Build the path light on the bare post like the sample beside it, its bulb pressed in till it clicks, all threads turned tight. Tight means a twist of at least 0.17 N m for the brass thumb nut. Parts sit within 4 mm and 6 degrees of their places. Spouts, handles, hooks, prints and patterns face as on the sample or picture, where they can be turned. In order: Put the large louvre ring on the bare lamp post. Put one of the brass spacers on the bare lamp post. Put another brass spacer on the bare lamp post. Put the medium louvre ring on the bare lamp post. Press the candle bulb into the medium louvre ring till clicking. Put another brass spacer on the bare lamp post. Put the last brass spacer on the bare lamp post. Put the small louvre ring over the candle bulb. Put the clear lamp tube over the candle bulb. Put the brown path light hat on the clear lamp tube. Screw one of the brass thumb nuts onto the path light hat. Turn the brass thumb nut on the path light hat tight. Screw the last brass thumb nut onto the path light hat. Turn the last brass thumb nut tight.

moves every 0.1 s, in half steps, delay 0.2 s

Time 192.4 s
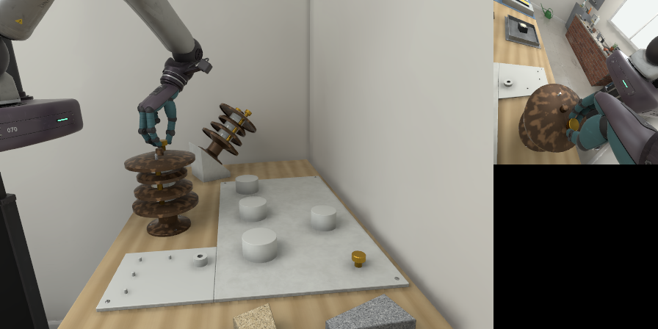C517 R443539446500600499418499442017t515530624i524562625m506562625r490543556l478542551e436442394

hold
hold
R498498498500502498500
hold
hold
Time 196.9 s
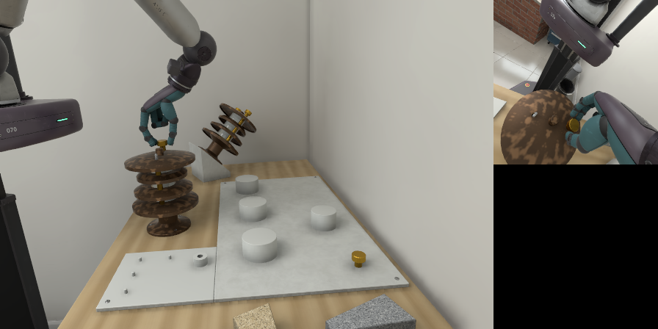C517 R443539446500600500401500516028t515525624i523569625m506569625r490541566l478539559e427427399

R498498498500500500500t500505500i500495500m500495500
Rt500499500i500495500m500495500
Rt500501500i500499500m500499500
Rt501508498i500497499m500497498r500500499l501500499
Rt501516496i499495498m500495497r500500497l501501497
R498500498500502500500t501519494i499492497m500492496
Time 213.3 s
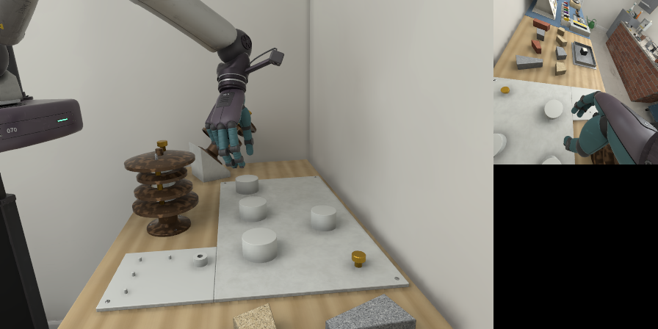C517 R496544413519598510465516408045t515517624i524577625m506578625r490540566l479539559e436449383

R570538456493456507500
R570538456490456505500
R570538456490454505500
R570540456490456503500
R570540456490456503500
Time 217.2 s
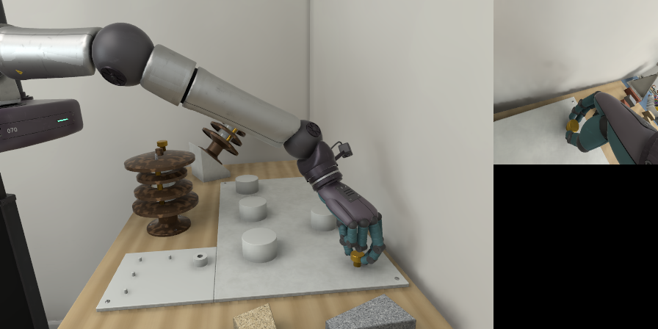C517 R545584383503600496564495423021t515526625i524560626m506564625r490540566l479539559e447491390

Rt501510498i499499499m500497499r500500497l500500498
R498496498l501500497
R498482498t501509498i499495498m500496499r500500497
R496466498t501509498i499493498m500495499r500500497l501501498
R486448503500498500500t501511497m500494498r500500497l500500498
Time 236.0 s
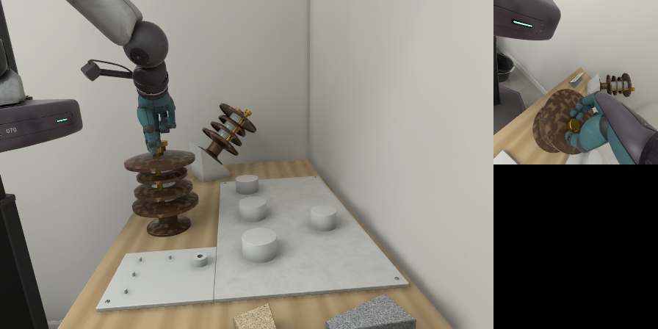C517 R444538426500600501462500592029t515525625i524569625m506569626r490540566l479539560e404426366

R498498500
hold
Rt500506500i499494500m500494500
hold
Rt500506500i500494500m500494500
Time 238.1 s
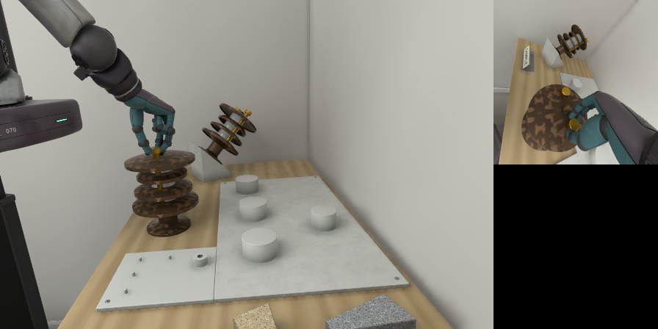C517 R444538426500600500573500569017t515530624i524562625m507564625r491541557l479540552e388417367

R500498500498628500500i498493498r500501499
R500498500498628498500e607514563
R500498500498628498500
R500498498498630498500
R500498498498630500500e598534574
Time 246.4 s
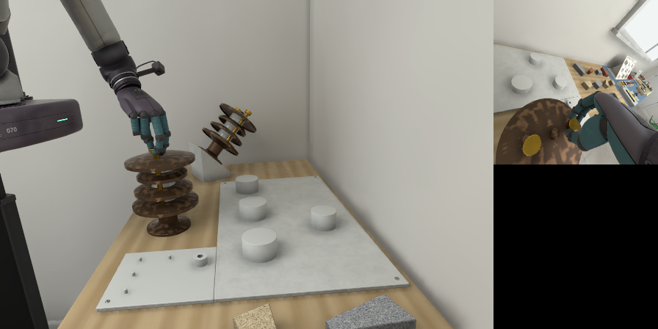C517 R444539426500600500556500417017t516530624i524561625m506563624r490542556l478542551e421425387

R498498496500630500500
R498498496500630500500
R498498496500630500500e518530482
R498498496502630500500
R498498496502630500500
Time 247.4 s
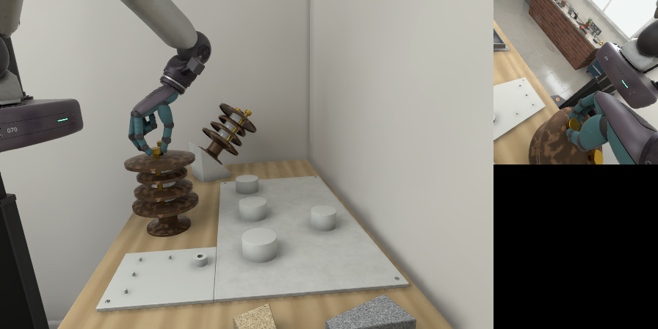C517 R444539426500600499403500475017t516530624i524561625m506563624r490542556l478542551e426435381

Rt501514496i498494498m501496499r500501499
Rt501512496i498495498
R498498498500498500500t501510497i499496499m500497499
R498498498500496500500t500503499i500498499m499498499r500499500
R498498498500486500500t500499500i501501500m499501499
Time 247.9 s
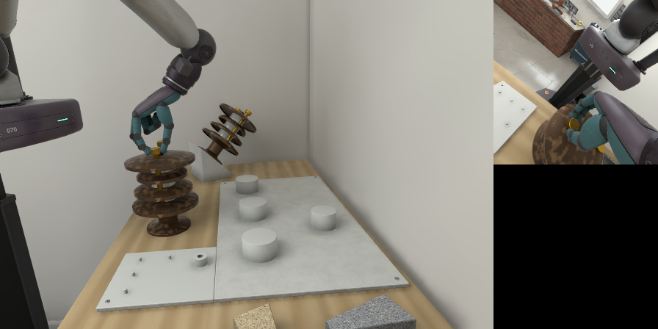C517 R444539426500600500401500487017t515530624i524562625m506564625r490543556l478542551e425435380

R496498498500454500500t500497500i500503500m500503500
R496498500500418500500t500496500i500504500m500504500
R498500500500388500500
R500500500500374498500m500501500
R498498500500370498500i500502500r500498502l500499503
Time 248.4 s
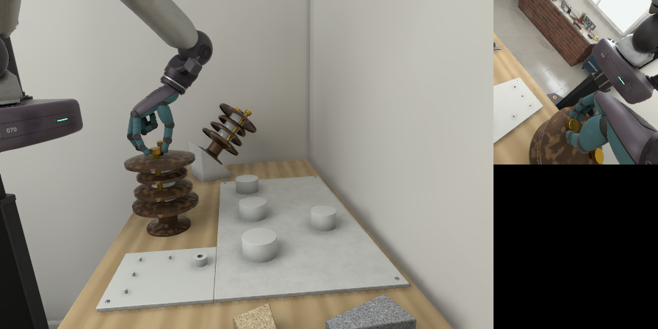C517 R444539426500600500413500450026t515526624i524566625m506567625r490542556l478542551e428435384

R498498500500368498500m501501500r500499506
R498498500498370500500r500499505l501498506e488478515
R498498500498370500500
R498498500498370500500i499501500r500500502l500500503
R496498500500370500500r500500502l500500502
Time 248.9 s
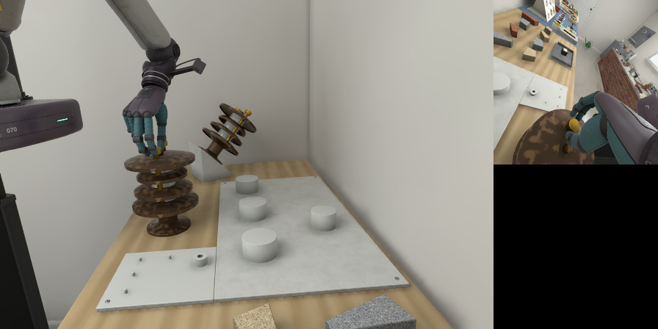C517 R444539426500600500493500400028t515525624i524568625m506569625r490540561l479540556e426430390

R496498498500370500500r500500502l500500502e446464462
R496498498500370498500r500500502
R496498498500370498500r500500502
R496498500502370500500r500500502e401468424
R496498498500370500500
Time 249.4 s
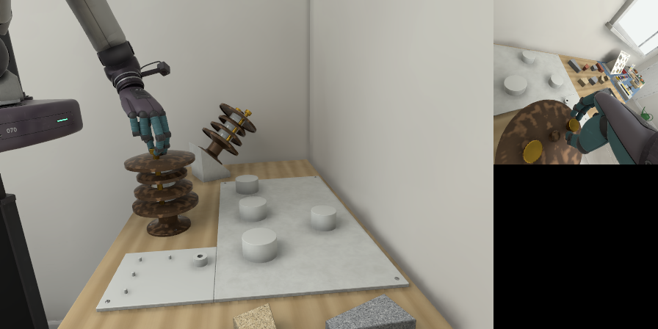C517 R444539426500600500579500438028t515525624i523569625m507569625r490540564l478540559e414422382

R496498498502368500500
R496498496502368498500l500499501e388488432
R496498496502368500500
R498498496502370500500
R500500496502370500500
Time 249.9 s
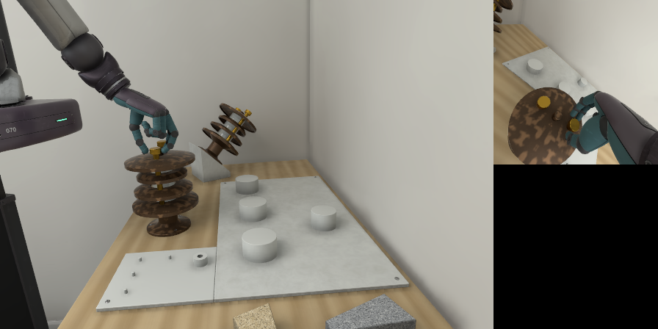C517 R443539427500600500595500531028t515525624i523569625m507569625r490540566l478539560e392418368

R502500496502370500500e510508497
R501500494502370500500
R501498494500370500500
R501498494500370502500
R502498496500370502500
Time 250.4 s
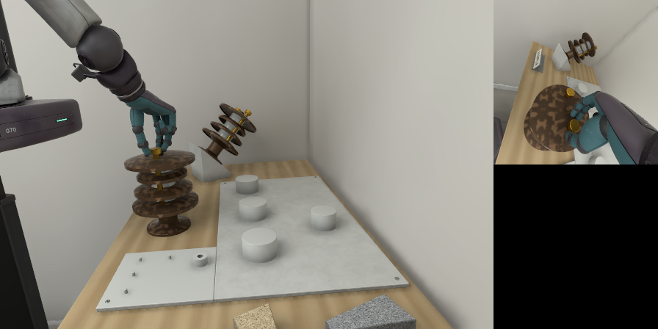C517 R443539427501600500527500596028t515525624i523569625m507569625r490540566l478539560e393419367

R502500496500378502500
R502498498500414502500
hold
hold
R498500500500498500500
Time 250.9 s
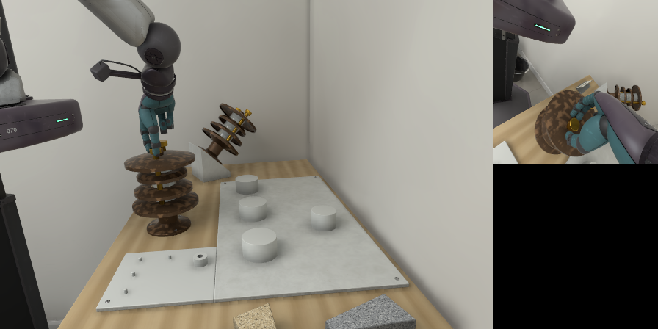C517 R444539426500600500453500588028t515525624i523569625m507569625r490540566l478539560e407427368

R498500500
hold
Rt500504500i500496500m500496500
hold
Rt500504500i500496500m500496500
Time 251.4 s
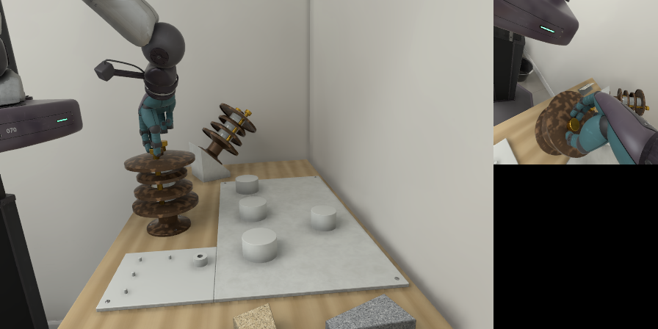C517 R444539426500600500452500588027t515526624i523568625m507568625r490540566l478539560e407427368

Rt500503500i500496500m500496500
Rt500503500i500496500m500501500
Rt500499500i500496500
Rt500503499i500499499m500498499
Rt500510498i499497499m499494499r500500498l501501498
R498500500500508500500r500500497l501501497
R498498500500544500500t501510498i499496499
R498498500500584498500t501510497i500495498m500495498r500500497l501500497e445466496
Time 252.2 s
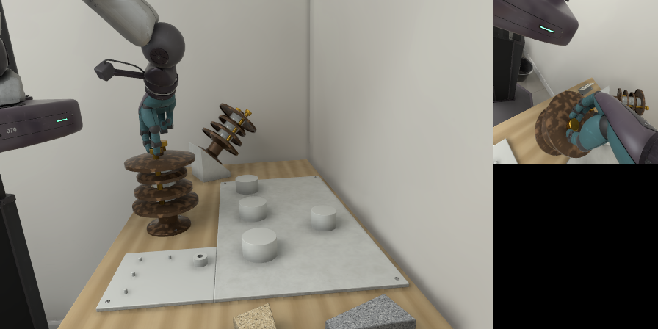C517 R444539426500600500452500588018t515530624i523563625m506564625r490540565l479539559e407427368

R498498500500616498500t501512497i500494499m500494498r500500497
R498500500500628498500l500500498
R498500502500632500500i499494499r500500497l500500498
R498500500500632500500
R498500500500632500500t501513496m500494498r500501497l500501498
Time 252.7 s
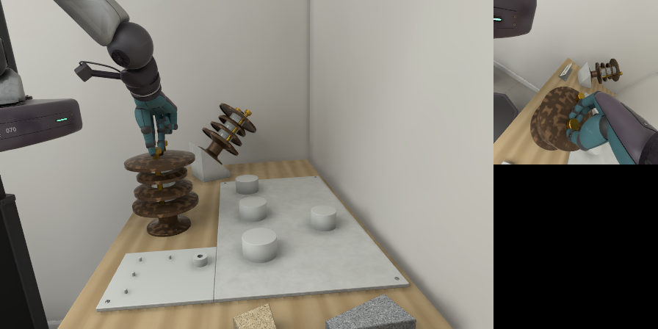C517 R444539426500600500518500598017t515530624i524562625m506564625r490540560l479540555e394419367

R500500500500630498500t501515496i499494498m500493498l500501498
R500500500500630498500t502517495i498493498m500492497e515512492
R500500500500630498500t502517494i498493497r499501499l500501498e553520506
R500500498498632498500e588520531
R500498498498632500500r499501499l500501499
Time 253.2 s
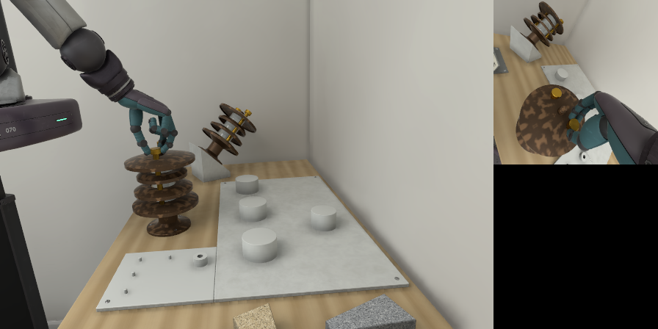C517 R444539427500600501592500539017t515530624i524562625m506563625r490541557l479541552e391418366

R500498498498630500500e619524576
R500498498498630500500
R500498498498630500500
R500498498498632500500e590538571
R498498498498632500500
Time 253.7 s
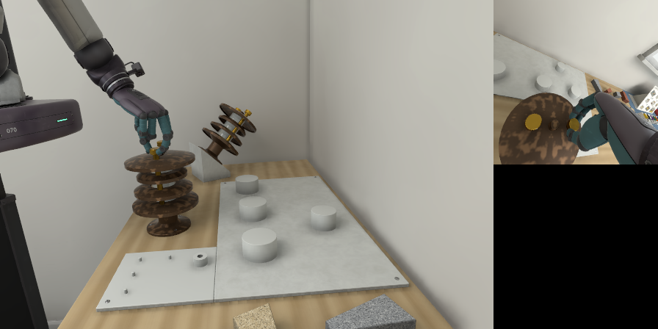C517 R444539426500600501584501446017t515530624i523562625m506563625r490542556l478542551e414423380

R498498496498632500500
R498498496498632500500
R498498496500632500500e537536508
R498498496500632500500
R496498496502630500500
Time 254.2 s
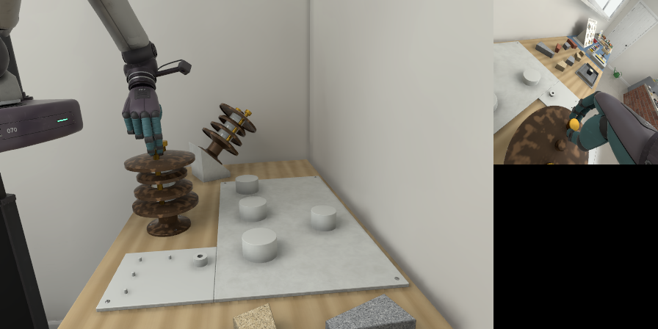C517 R444539426501600500502500400017t515530624i523562625m506563625r490542556l478542551e427431389

R496498498500630500500
R496498498502630500500
R496498498502632500500
R496498498502624500500
R496498498500588500500
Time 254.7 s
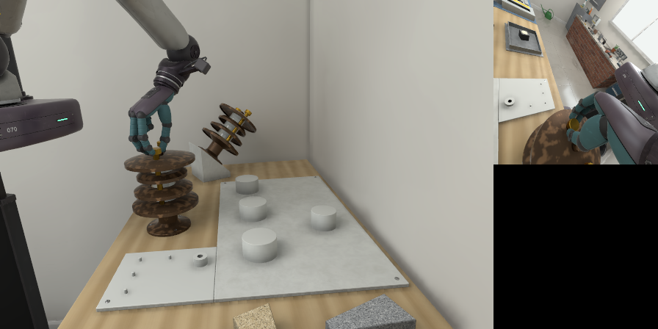C517 R444539426500600499418500442017t515530624i523562625m506563625r490542556l478542551e428435384

hold
hold
R498498500502502500500
hold
hold
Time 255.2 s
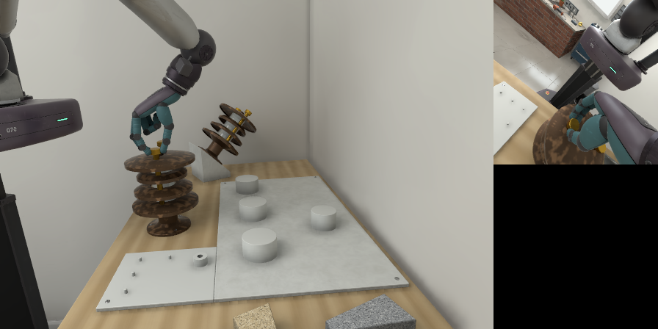C517 R444539426500600499401500487017t515530624i523562625m506563625r490542556l478542551e426436379

R496498500500496500500t502513497i499494499m500494498r500501500
R496498500500486500500t501504499i500498499m500498499
R496498500500452500500t500499500i500501500m500501500r500499500
R498498500500416500500t499497500i500503500m500503500r500499500
R498498500500386500500t499496500i500504500m500505500
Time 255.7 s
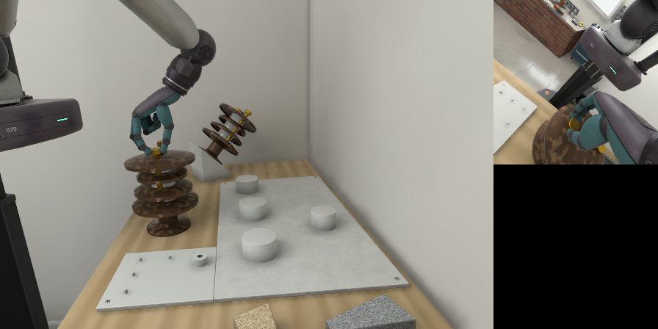C517 R444539426500600500401500483018t516529624i524562625m506563625r490543556l478542551e426436380

R498498500500374500500e514496539
R498498500500368500500t500499500r500500502l500499501
R498500498500368498500t500499500i500502500r500500504l500499504
R498498500498368498500r500499503l500499503
R498498500498368498500i500502500r500499506l501499505
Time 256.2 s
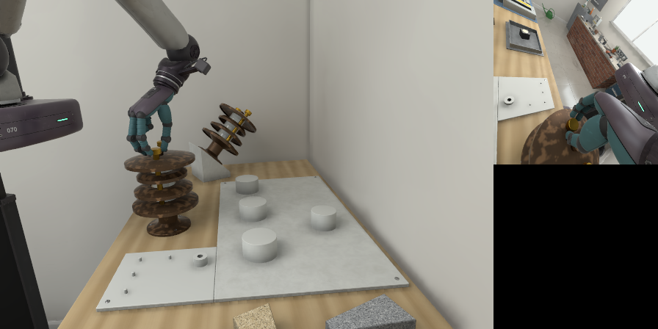C517 R444539426499600501448500415027t515525624i524566625m506568625r490542557l478541551e429434388

R498498500498368500500e469468491
R498498498500368500500r500500504l500500503
R496498498500368500500r500500502l500500502
R496498498500368500500r500500502e430464443
R496498500500368498500
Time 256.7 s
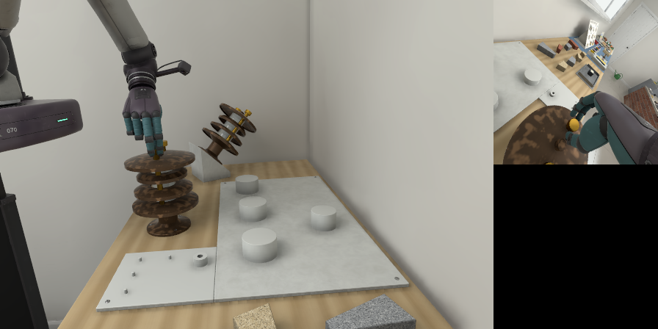C517 R444539426500600500542500409028t515525624i524569625m506569625r490541564l478540557e421427385

R496498498500368500500l501500501
R496498498502368500500e384474414
R496498498502368500500
R496498498502368500500l500499501
R498500496502368498500
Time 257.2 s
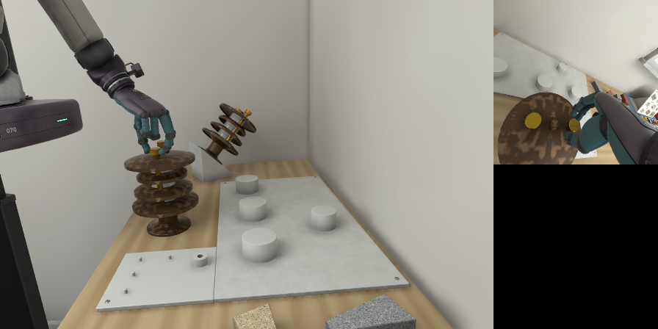C517 R444539427499600500599501486028t515525624i524569625m506569625r490540566l479540559e400420370

R498498496502368498500
R500498496502368500500
R499498494502368500500e515498512
R501500494500368502500
R502498496502368502500
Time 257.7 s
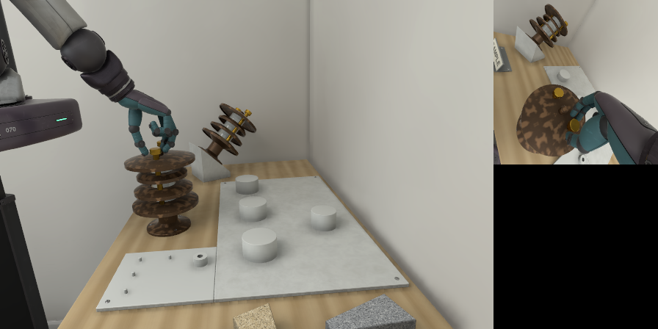C517 R443539427500600500566500575028t515525624i524569625m506569625r490540566l478539560e390417367

R502498496500368502500
R502498496500368502500
R502500496500376500500
R502500498500412502500
hold
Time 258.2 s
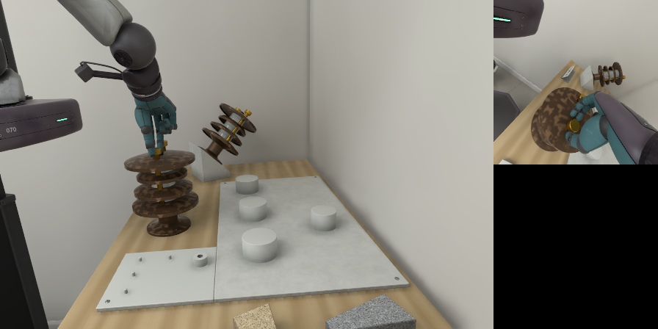C517 R443539426500600500474500596028t515525624i524569625m506569625r490540566l478539560e405424369

hold
R498498500500498500500
hold
hold
hold
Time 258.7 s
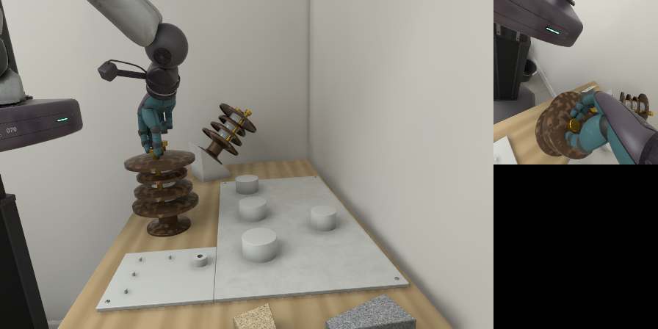C517 R443539426500600500447500585028t515525624i524569625m506569625r490540566l478539560e409426370

hold
Rt500505500i500496500m500495500
hold
Rm500495500
Rt500504500i500496500
Rt500499500m500500499
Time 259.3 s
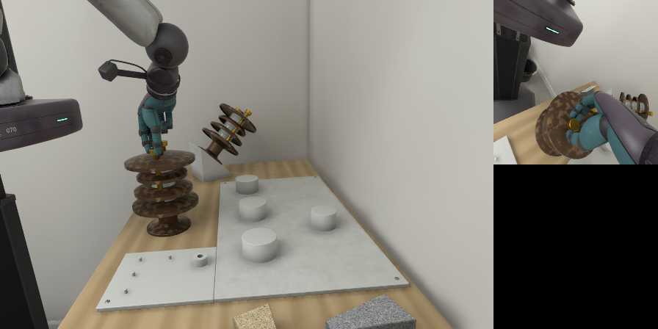C517 R444539426500600500447499585021t515529624i524565625m506565626r490540566l478539560e409426370

Ri500496501
Rt500504499i500499500m500497499
Rt501513497i499496498m500493498r500500498l501501498
Rt502518495i499494497m500491497r500500497
Rl501500497
R498498500500524500500t501516495i499493498r500500497l501500497
R496498500500566500500m499491497r500500497
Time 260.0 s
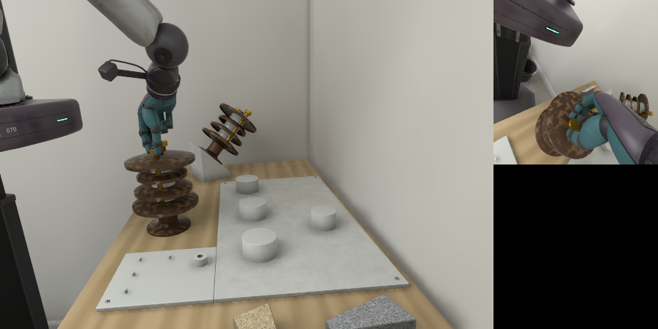C517 R444539426500600500447500585017t515531624i524562625m506564625r490540564l479540558e409426370

R496498500500606500500t501516495r500500497l500500498
R496498500500626500500t501517495r500500497l500500498
R498498502500632500500l500500498
R498498502500632498500t502519494i498493498m500490496r500501497l500501498
R500498500500632498500l500501498
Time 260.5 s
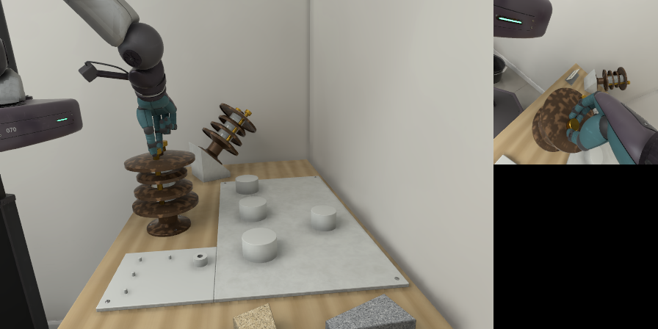C517 R443539426499600500504500600017t515531624i524562625m506563625r490540560l479540554e396420368

R500498500500632498500t502522492i499492497m500489495r500501498l500501498
R500500500500632500500i499491497r500501498e490512479
R500498500500634500500l500501499
R500498500498634500500i498492497r499501499
R500498500498632498500e601524538
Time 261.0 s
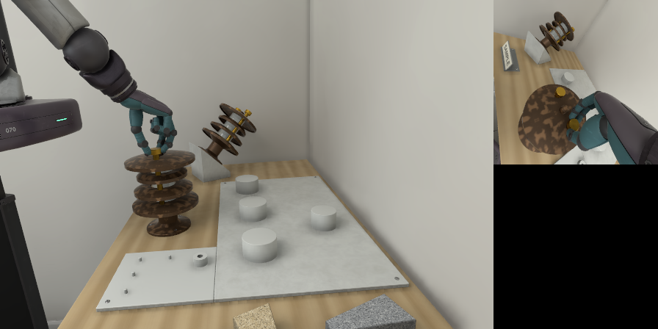C517 R444539426500600501585500552016t515531624i524561625m506563625r490541556l478541551e390419365

R500498500498632498500
R500498498498632498500e623528577
R500498498498632500500
R500498498498632500500
R500498498498632500500e586538567
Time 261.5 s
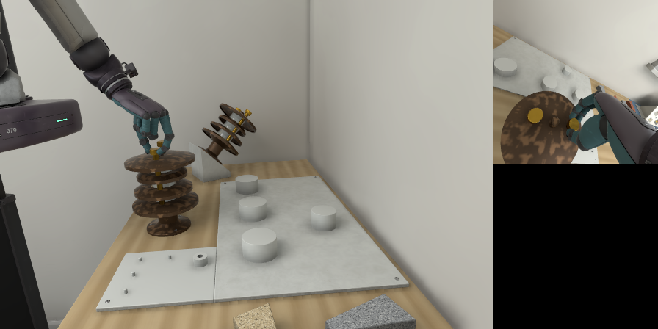C517 R444539427500600501590500457016t515531624i523562625m506563625r490542556l478542551e412424377

R498498496498634500500
R498498496498634500500
R498498496500634500500
R496498496500632502500e531536505
R496498496500632502500
